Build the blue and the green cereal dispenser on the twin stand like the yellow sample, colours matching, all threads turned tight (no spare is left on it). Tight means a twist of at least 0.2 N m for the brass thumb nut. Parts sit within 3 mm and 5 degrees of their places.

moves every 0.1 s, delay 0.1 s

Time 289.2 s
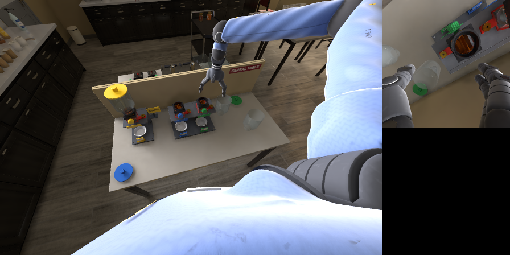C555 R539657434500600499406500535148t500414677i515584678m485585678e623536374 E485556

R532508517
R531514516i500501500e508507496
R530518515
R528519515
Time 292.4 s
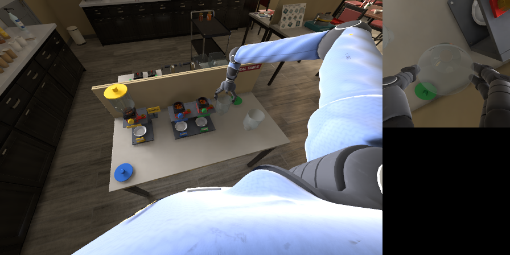C555 R567691449500600500407500536116t500428677i515566678m485566678e627553372 E485556

R496462498e502479499
R494451496501500499500
R490445495
R488446493501500499500
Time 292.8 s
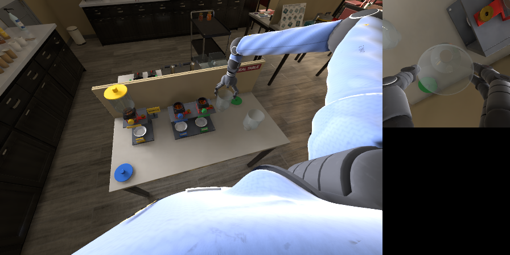C555 R565674448501600502407500536116t500428677i515566678m485566678e630544370 E485556

R483447492e498478499
R480448491501499499500e495475500
R476448490501499499500
R473450487501500499500
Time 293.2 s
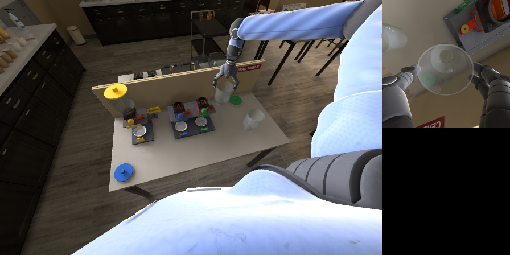C555 R557652445501600505406500535116t500428677i515566678m485566678e630533369 E485556

R471452486501500499500
R469454486501500499500e487477504
R466457484501500499500e480463504
R464459484e476453502
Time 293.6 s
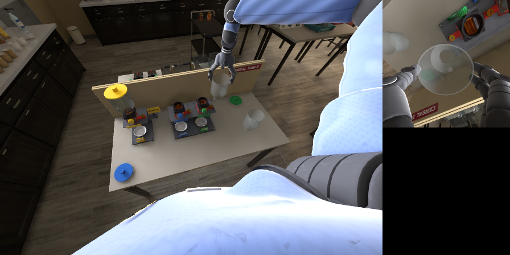C555 R546635440502600507407500536116t500428677i515566678m485566678e628527369 E485556

R468466485501499499500e478463502
R472473487e481471501
R476480488500500500500e482473500
R478483489501500500500e484480501
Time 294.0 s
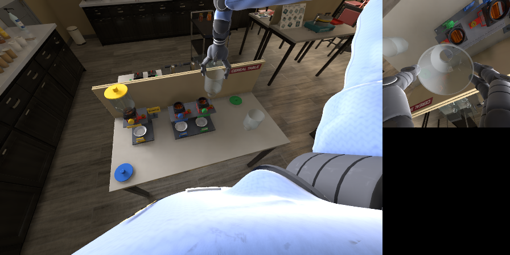C555 R533622434503600509406500535116t500428677i515566678m485566678e617506369 E485556

R478485488e487490503
R476486487e486494505
R469487485e481492506
R462488481501500500500
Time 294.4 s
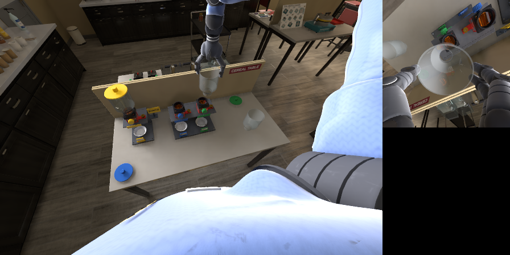C555 R524617430504599510406500535116t500428677i515566678m485566678e613503370 E485556

R454491477502500499500
R451494475
R450498475501499499500e464492511
R451500474501499500500e456480506
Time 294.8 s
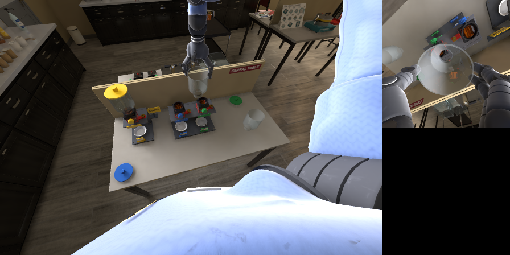C555 R505615421505599512406500535116t500428677i515566678m485566678e600499374 E485556

R451501474501500500500e455481505
R451501473e458492507
R455505475e462501509
R460509478
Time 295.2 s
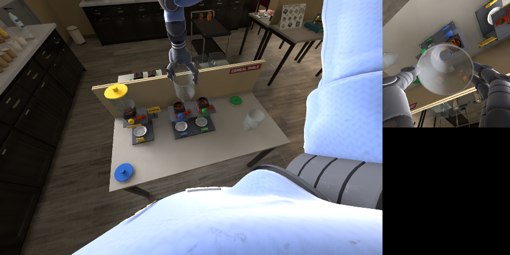C555 R485616411505599513406501535116t500428677i515566678m485566678e581492377 E485556

R472512485
R484513491
R494507496
R498501497
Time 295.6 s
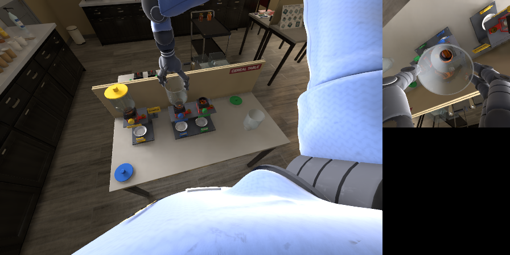C555 R475622406505599513406501535116t500428677i515566678m485566678e570494380 E485556

hold
hold
hold
hold
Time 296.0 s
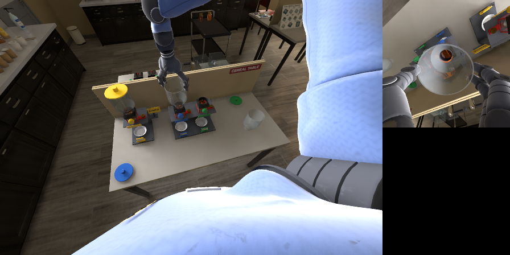C555 R475622406505599513406500535116t500428677i515566678m485566678e569495381 E485556

R497500499501500500500
R496502500502500499500
R497503499502500499500
R498503498
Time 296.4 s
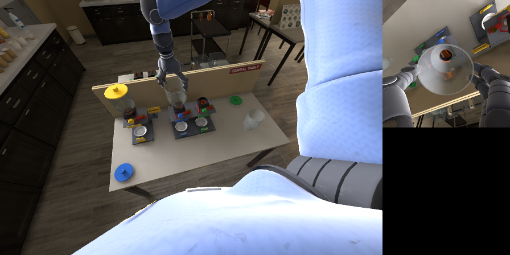C555 R474623406505599514406500535116t500428677i515566678m485566678e568495381 E485556

hold
R499500497
R499500496
R498500495
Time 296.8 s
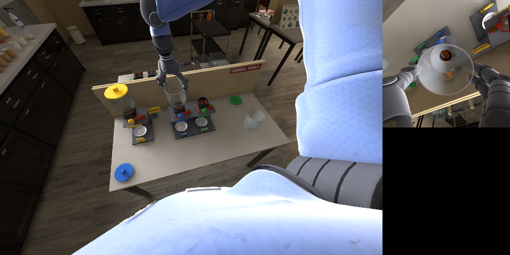C555 R474624405505599515406500535116t500428677i515566678m485566678e567496381 E485556

R499498500497500501500
R502497506494500502500
R504498510493500503500
R504500509493500503500
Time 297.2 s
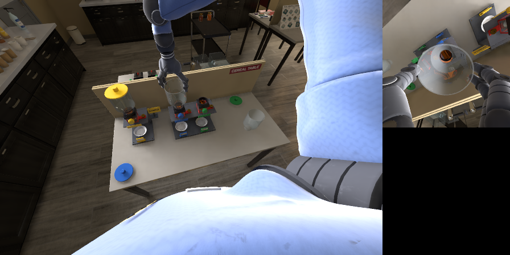C555 R475624407504600509406500535116t500428677i515566678m485566678e570497382 E485556

R503501508494500503500e508508502
R501501507496500502500
R500503503498500501500
R500505501
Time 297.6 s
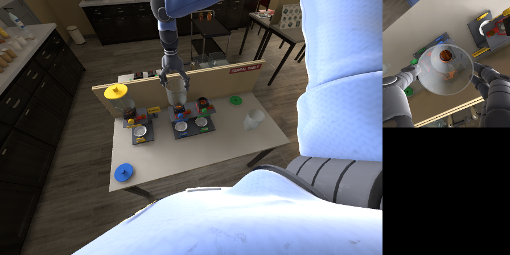C555 R475626410500600501406500535116t500428677i515565678m485566678e573500382 E485556

R500504499
hold
hold
Rt500518501i500485500m500486501
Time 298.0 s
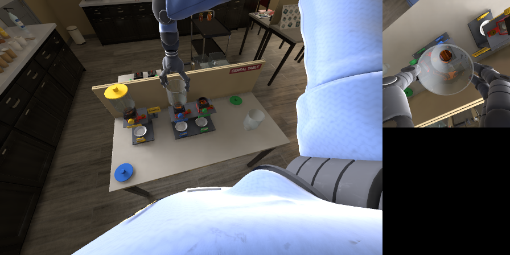C555 R476628411500600501406500535116t500428677i515566678m485566678e574502383 E485556

Rt500506501i500495501m500495501
Rt500499500i500501500m500501500
R499496499t500498500i500502500m500502500
R499489499t500497500i500503500m500503500
R500480498t500496500i500504500m500504500
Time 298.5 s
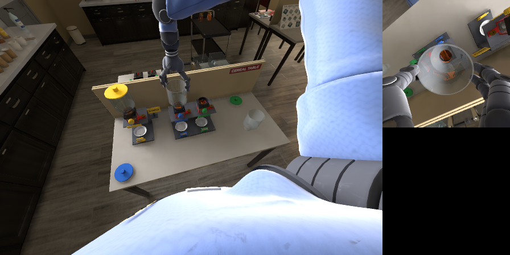C555 R476627411500600501406500535120t500425677i515568678m485568678e574502383 E485556

R506476498t500489500i500513500m500512500
R513477499i500515500m500515500
R528482500t500493500i500513500m500513500e525491491
R541487501t500497500e537493488
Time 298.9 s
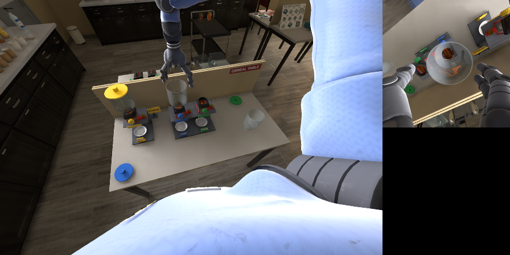C555 R482618411500600501406500535147t500414677i515584678m485584678e581496379 E485556

R550491502e544498487
R553495501e545503487
R553498501e545505486
R552502500e544507485
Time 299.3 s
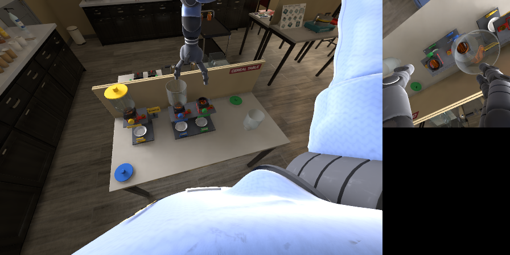C555 R501615412499600501406499535151t500413677i515586678m485586678e596495374 E485556

R551507500e541511486
R550511499e540513486
R550516499e539516486
R549519499500500499500e537518486
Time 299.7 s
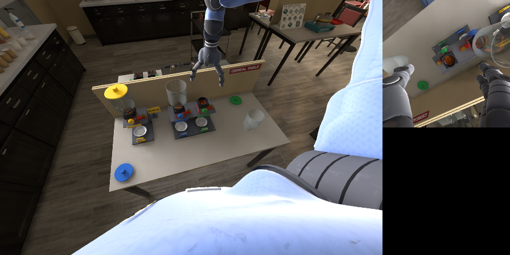C555 R523620413499600501406499535151t500412677i515586678m485586678e615499368 E485556

R548523497e536521486
R546525497e535521485
R545526497e533522485
R545526497e533523484
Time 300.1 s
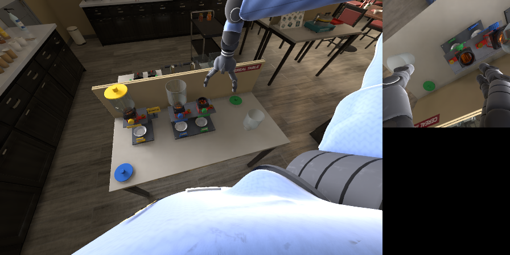C555 R544630412500600501406500534151t500412677i515586678m485586678e630506361 E485556

R545526497e533523482
R545526496e531522481
R545526497e533530480
R545526497e534537479
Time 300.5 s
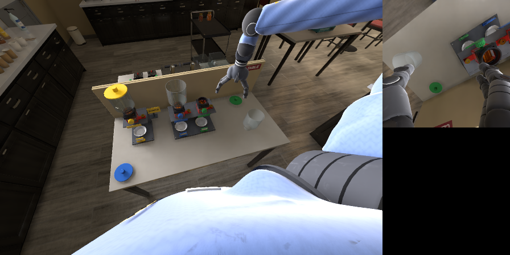C555 R563642411500600501406500534151t500412677i515586678m485586678e644516353 E485556

R546526497500501499500e531533478
R546525496
R545525496e527530476
R545526496e527532475
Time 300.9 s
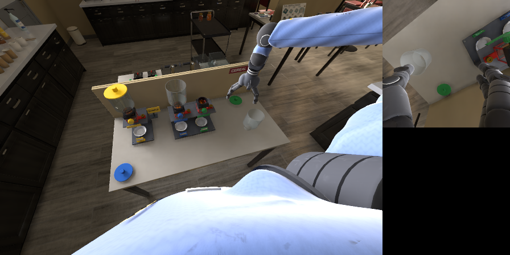C555 R583653410500600500406500535151t500412677i515586678m485586678e657528344 E485556

R546527496e523526476
R545527497e518516478
R544528497
R543527497
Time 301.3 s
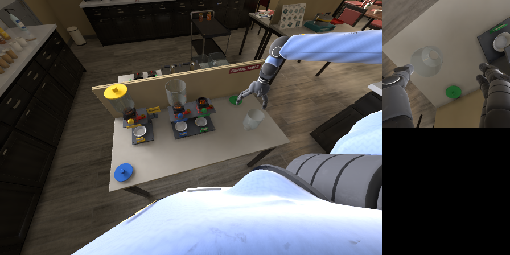C555 R603666410500600500406500535151t500412677i515586678m485586678e666538334 E485556

R541528497501501500500
R535528497
R524524498
R513517498
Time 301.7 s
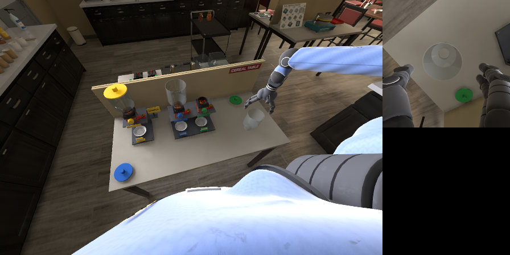C555 R619678409500600500407500536151t500412677i515586678m485586678e671545326 E485556

R504508499e500508501
hold
hold
R499498498
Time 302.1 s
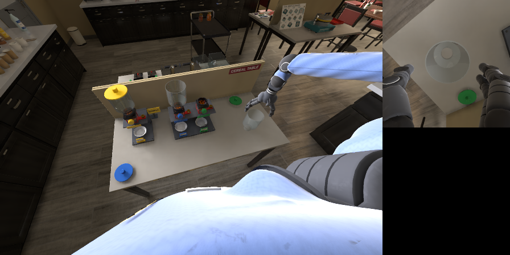C555 R621683409500600500407500536151t500412677i515586678m485586678e672549325 E485556

R499499498500500500500t500505500i500496500m500496500
R498505498t500513500i500488500m500489500e499506503
R497511497m500489500e499511503
R497516496t500509500i500489500m500489500e499513503
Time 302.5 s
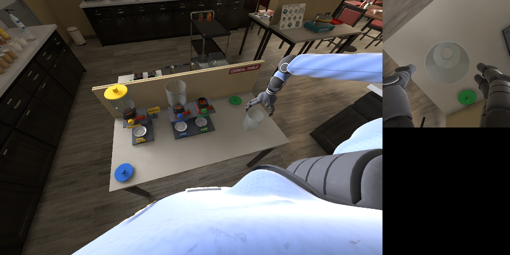C555 R621685409500600500407500536134t500421677i515578679m485578679e672550326 E485556

R497517497t500505500i500489500m500490500e498512504
R498515497t500505500i500489500m500489500e497510505
R499510498t500505500i500502500m500491500
R500505498t500499501i500499500m500500501
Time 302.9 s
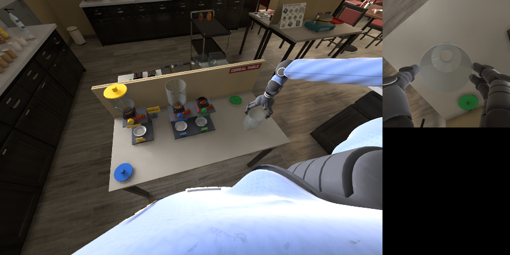C555 R620691408500600500407500536118t500427677i515568678m485567678e671554327 E485556

Rt500509502i500491501m500494501
Rt500518502i500482501m500486501
Rt500520502i500483501m500484501
Rt500524500i500479500m500480500
hold
